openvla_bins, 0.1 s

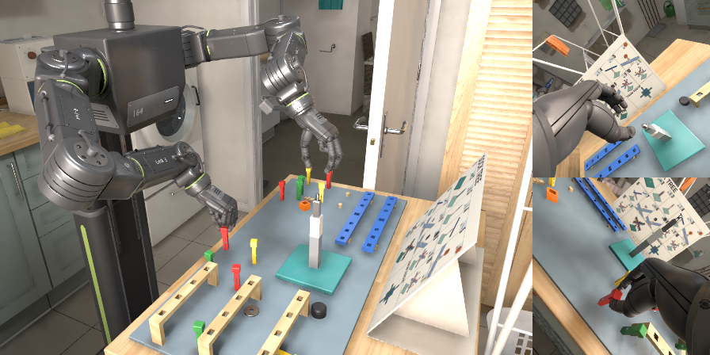R -100 122 1025, 2 91 42, 98 7 -19, 7, tips 13 25 104, 13 50 105, 6 37 53, -8 35 48, -18 34 44. L 110 -26 887, 1 91 42, -87 -20 45, 31, tips 13 -17 104, 20 -61 105, 5 -61 105, -8 -34 55, -18 -32 50. Base. Camera 1476, -2 -90 -43

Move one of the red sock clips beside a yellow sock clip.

128 128 128 128 128 128 0 128 128 128 128 128 128 128 128 128 128 128 128 128 129 127 128 128 128 128 128 128 98 128 128 128 128 128 128 128 128 128 128 128 128 128 128 128 128 128 128
